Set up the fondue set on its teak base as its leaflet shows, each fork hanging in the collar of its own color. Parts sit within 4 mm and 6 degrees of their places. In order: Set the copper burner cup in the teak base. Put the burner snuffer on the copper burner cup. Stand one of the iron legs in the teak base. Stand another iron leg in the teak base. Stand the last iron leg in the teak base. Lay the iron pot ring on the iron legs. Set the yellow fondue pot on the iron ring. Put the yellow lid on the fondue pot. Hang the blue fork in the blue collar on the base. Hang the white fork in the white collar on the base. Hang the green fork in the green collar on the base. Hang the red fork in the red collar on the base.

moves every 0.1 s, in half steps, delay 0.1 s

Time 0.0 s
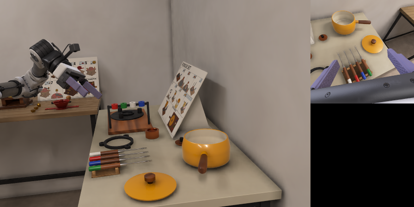C515 R448551477573561469485470406110e358555561

hold
B501501499
B503505496
B506511493
B510516489
B513521485
B516525482
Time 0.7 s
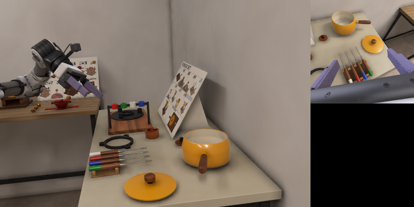C515 R449550478572561468484470406110e360555564

B518529479
B521533476
B523536474
B524538472
B525540471
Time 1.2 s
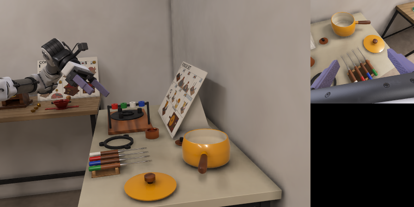C515 R453551485569561461475470408110e374555580

B527542470
B528542469
B527542469
B526542469
B526541470
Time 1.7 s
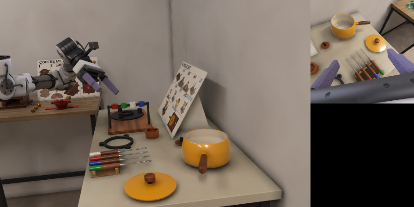C515 R459551491565561454466470411110e388555593

B525539472
B523536474
B521533476
B519530478
B517527481
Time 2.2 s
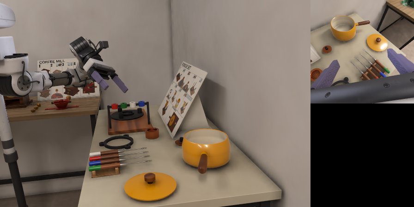C515 R464551498560561448457470415110e405555606

B514522484
B511517487
B507512491
B504507495
hold
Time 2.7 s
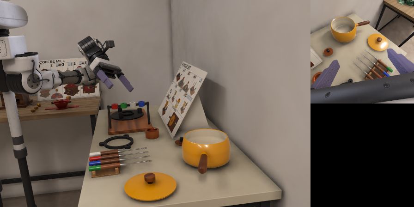C515 R468551501556561444452470418110e415555612

hold
R508520517506494503472
R518544538511488506500
R526562555515482511500
R528572563519478512500
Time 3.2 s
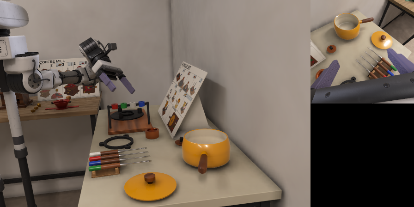C515 R471557506557565451457473414110e412556614

R530576568521478511500
R531576569521478511500
R531574569519476512500
R530574571521476514500
R528574569522478512500
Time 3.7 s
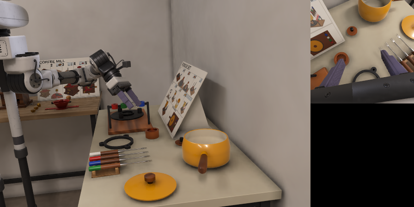C515 R479577524557579476479486403082e408556617

R527572565521478511500
R523560555517480509500
R517544542512486508500
R508524523
hold
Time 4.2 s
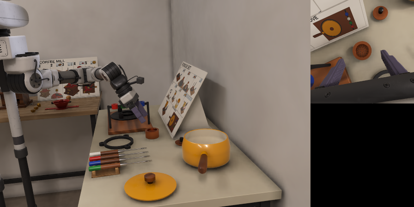C515 R485592538552585497495499400082e408555617

R500500500
hold
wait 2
R510520496500498500500
R522540491
R526552490
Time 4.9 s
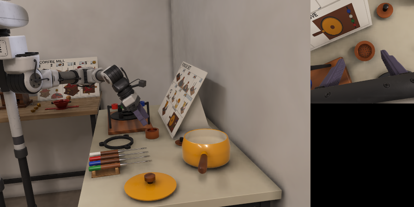C515 R486596538552586498497500400082e408556616

R524550491
R520542495
R516532496
R510516499
hold
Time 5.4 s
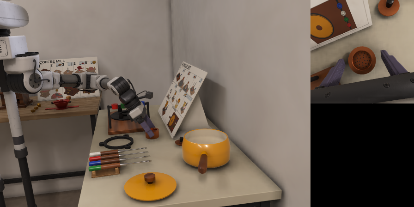C515 R492608537551586498497500400082e412562613

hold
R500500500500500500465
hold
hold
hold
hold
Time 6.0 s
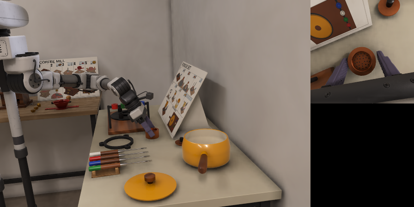C515 R492608537552586498497500400058e412562613

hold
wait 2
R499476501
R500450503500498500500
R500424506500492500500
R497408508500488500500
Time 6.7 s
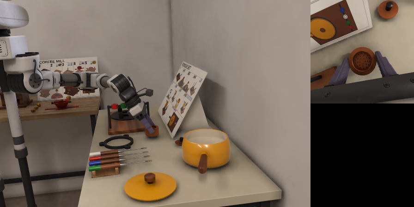C515 R492601537552586499498500400058e413558613

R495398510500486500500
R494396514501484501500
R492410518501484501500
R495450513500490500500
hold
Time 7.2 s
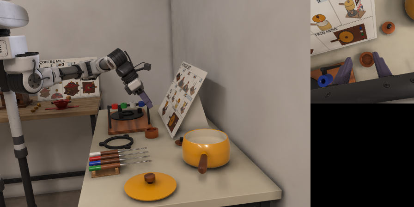C515 R490575540551586506511500401047e415545613

hold
R493522495500500500535
R485544492
R478564491500498500500
R474572489
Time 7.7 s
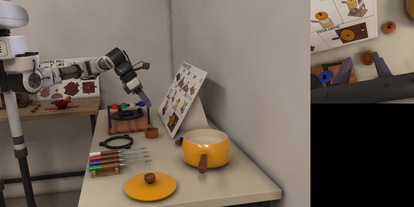C515 R488581540551586506512500401047e414549614

R476564489499498499500
R483550491
R490528495500498500500
hold
hold
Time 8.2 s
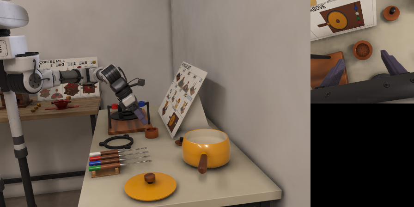C515 R484594538551586507514499401082e413555614

hold
R511520500
R524540502
R527552503
R527550503
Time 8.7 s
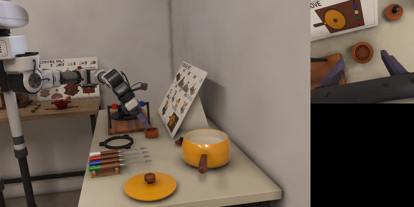C515 R488601538551586507514500401082e414558613

R523542501500502500500
R515530502
R508516503
hold
R500500500
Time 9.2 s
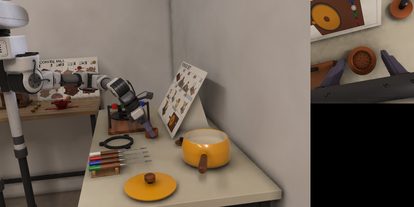C515 R491608539551586507513500401082e414561612

R500500500500500500465
hold
hold
hold
hold
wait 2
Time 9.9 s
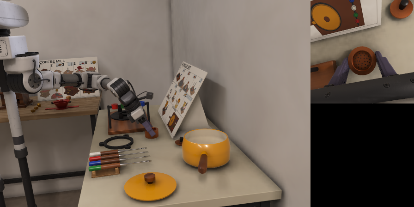C515 R491608539551586507513500401057e414561612

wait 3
R500478500
R500452500500498500500
R498426504500494500500
R495408507500492500500
R495398510500488500500
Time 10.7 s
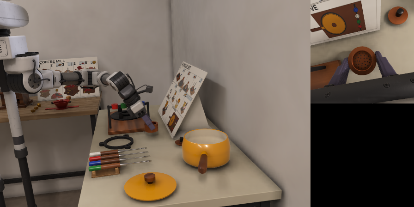C515 R491596539551586508516499401057e416554612

R494396511500488500500
R492398518500486500500
R489402529501486499500
R478420550501484499500
R466440572500484500500e438446533
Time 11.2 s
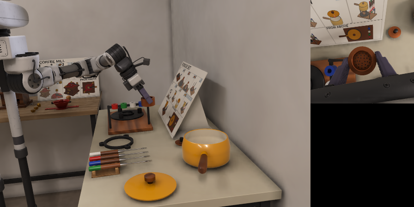C515 R489572543550586513527499404057e416542612

R458468587500484500500e415460543
R455488593500486500500e409492543
R455500596501488501500
R455502596501488501500
R452504596500486500500
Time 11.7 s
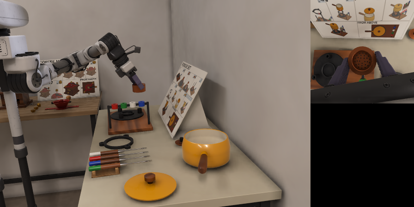C515 R478563566548586520539499408057e395537622

R454508594500486500500
R458526590500486500500
R460546583500486500500
R464564574500486500500
R469574564500486500500
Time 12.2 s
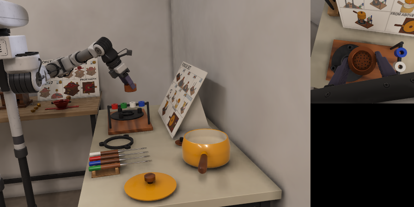C515 R465571593545586526552499414057e366548628

R472582555501486501500
R475580550501488501500
R480564537500490500500
R486544526
R492522512500496500500
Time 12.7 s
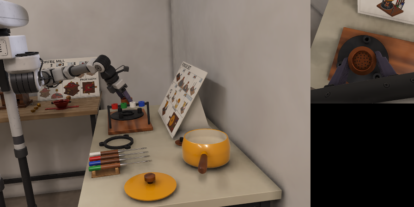C515 R459590606541586531560500420057e355557626

hold
hold
R500498500
R500502500
R500516500
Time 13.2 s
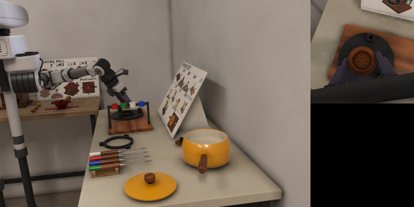C515 R458593607541586532562500421057e353559626

R500530500500502500500
R500532500
R500528500
R500524500
R500520500
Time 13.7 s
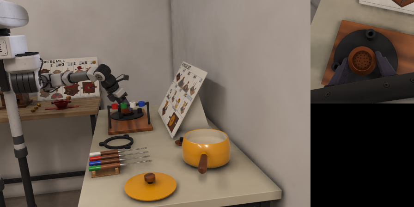C515 R459600607541586531561500421057e352562625

hold
R500502500
hold
hold
R500500500500500500517
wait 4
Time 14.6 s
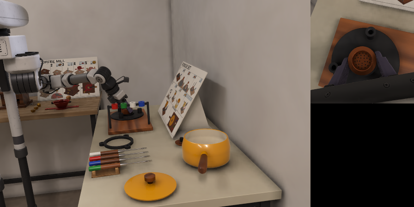C515 R459602607541586531561500421060e352564624

hold
R499498499
R492478494
R485454487500500500464
R491434470500504500500
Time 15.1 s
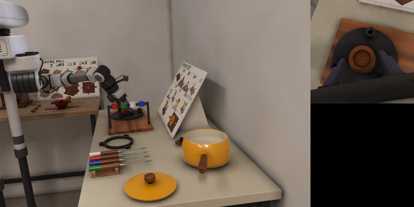C515 R457597606541586531561500421074e351561625

R505428455500510500500
R527430440500516500500
R545438428499520501500
R554444420500522500500
R556446419500524500500
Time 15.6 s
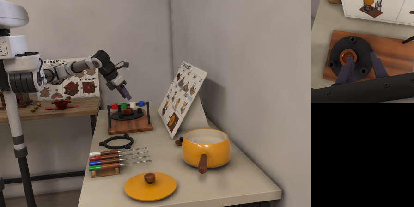C515 R463581591544586525550500414038e363553627

R556452416500524500500
R559462413500524500500
R562476411499524499500
R563488409499524499500
R562496408500524500500
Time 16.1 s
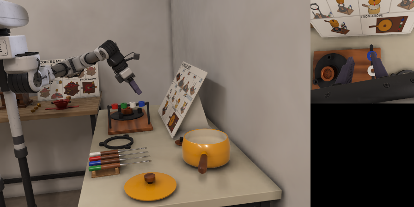C515 R479571568549586515530499405038e389544625

R561500406500524500500
R561502406499524499500
R562506408499524499500
R560520409500524500500
R556536413500524500500
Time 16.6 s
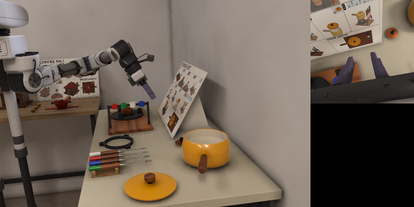C515 R497572540551586503506499400038e417541612

R553552419499524499500
R550562424500524497500
R547570430499524499500e543542461
R542570434499522499500e539548459
R533558448500518500500e530536467
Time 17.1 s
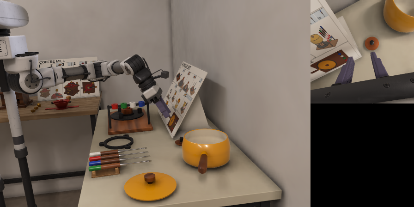C515 R509587522550586493486499401038e429547602

R523540466500512500500
R512520484499506499500
hold
hold
hold
R510520499
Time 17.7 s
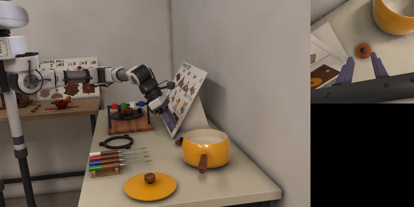C515 R514594515550586489479499402038e434553597

R520542495
R524552494
R524550494
R521540494
R516530496
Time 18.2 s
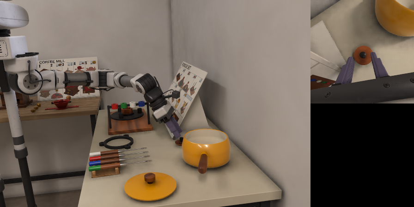C515 R519605514550586489479499402038e436559593

R509516498
hold
R500500500
R500500500500500500469
hold
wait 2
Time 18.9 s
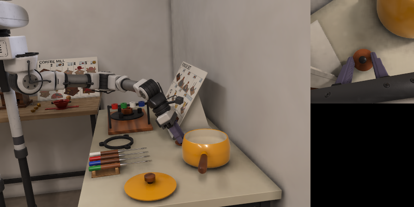C515 R521608513550586489479499402038e436560592

hold
hold
hold
hold
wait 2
R500476500
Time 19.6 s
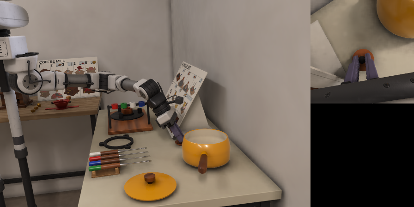C515 R521608513550586489479499402014e436560592

R499448501500498500500
R494420508500492500500
R492404515500486500500
R489396521501482501500
R483396526501480501500
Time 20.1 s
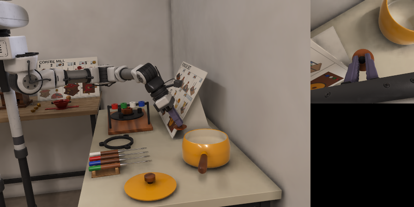C515 R519587516551586493488499401014e437549593

R471408546500478500500
R459424565500476500500
R449452580500476500500
R443476588500476500500
R439492594500478500500
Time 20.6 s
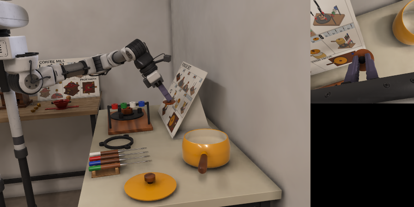C515 R507570534552586504509499400014e427540604

R438500598501480501500
R437502596501480501500
R437502596500480500500
R438502595500480500500
R437502594501480501500e412516543
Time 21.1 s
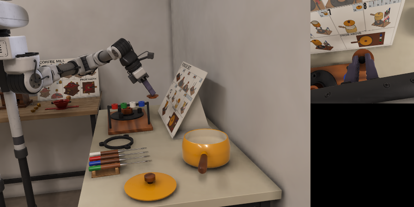C515 R491569560550585513527499404014e404541619

R437502594501480501500e409518537
R437508594500480500500
R437518594499480501500
R440526591501480501500
R443540588501480501500
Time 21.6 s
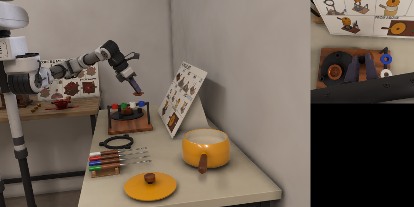C515 R474573585547586523545499411014e379547627

R446552583500480500500
R447558578500480500500
R450558573500482500500
R461548558500484500500
R473534538500488500500
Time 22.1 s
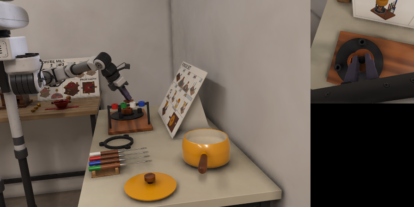C515 R461586604542586530558499419014e359556627

R485518519
hold
hold
hold
R501514499
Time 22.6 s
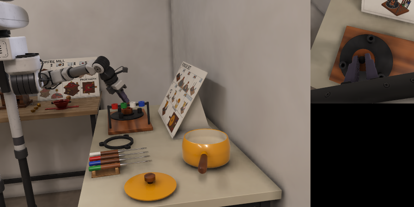C515 R458590607541586531561499421014e353559626

R500526500501500501500
R499530499
R499524499
R500514500
hold
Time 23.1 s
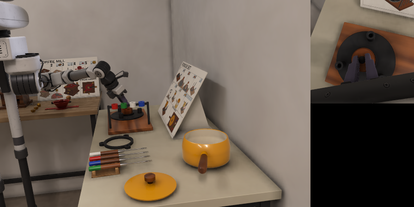C515 R458596607541586532561500421014e353561625

R500502500
hold
R500502500500500500518
hold
hold
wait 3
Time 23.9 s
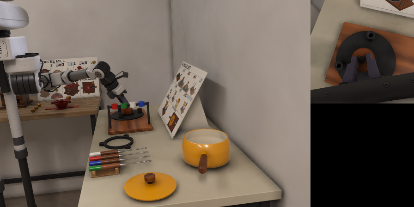C515 R458596607541586532561500421032e353562625

R499496499
R492478494
R489458491500500500503
R503446503500504500500
R523448519501508499500
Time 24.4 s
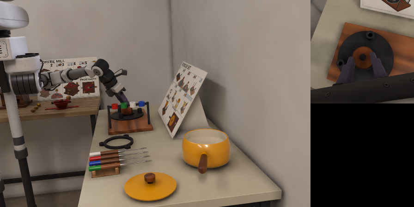C515 R457590606541586532561500421035e353558626

R551466540502512496500
R574486557503514494500
R584496564503514494500
R585498566503516494500
R585496566502516493500
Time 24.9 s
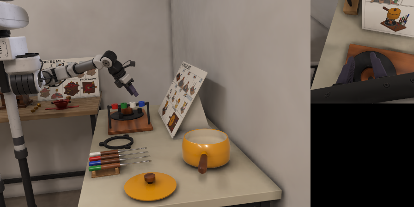C515 R473583619547584528551500414035e362556627

R585496566502516493500
R585498566505516493500
R584498567505514493500
R584498567503514494500
R582498563503516494500
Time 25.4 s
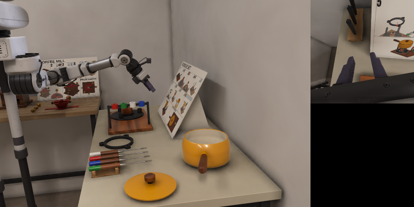C515 R493583635555581523540499408035e373556627

R569498554503514494500
R552498542503510494500
R529498522
hold
hold
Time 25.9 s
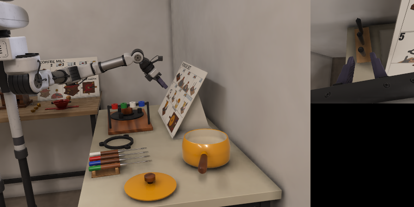C515 R509582647560578518530499405035e386555625

hold
hold
hold
R513520505
R526538511
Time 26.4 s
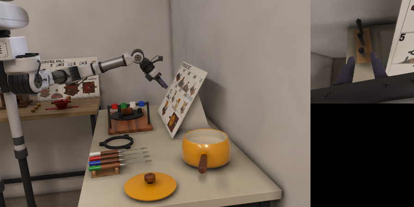C515 R509582647560578519530500405035e386555625

R533548513
R531544510
R527536508
R520528506
R511516503
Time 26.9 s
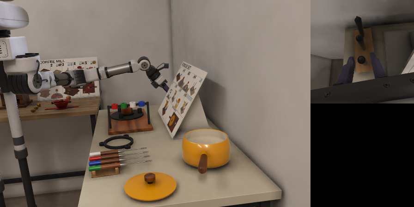C515 R517594650560578518530499405035e394560622

hold
hold
R500500500501500499471
hold
hold
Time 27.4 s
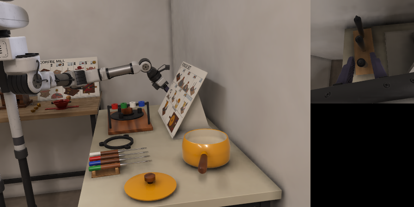C515 R518595650560578519530500405027e394560622

hold
hold
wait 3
R500474500
R497450497500498500500
R486434488500496500500
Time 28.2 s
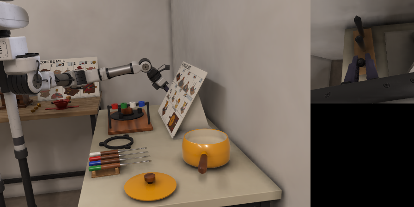C515 R518594650560578519530500405015e394559622

R471434475500494500500
R451438455500488500500
R433450439500484500500
R425466430499482501500
R421480426499480501500
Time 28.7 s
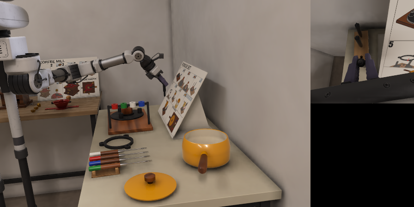C515 R506576640558577525540500408015e382551626

R420492424500480500500
R418502426500482500500e455508504
R418516426499482501500e456516502
R422526427499482501500
R436532439499484501500
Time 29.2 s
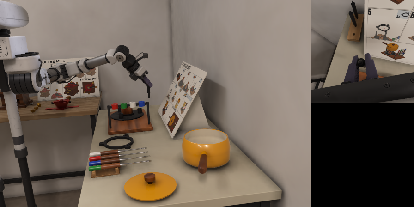C515 R485576620553577535555500417015e369553627

R452528454499488501500
R473516473
R491506490500498500500
hold
hold
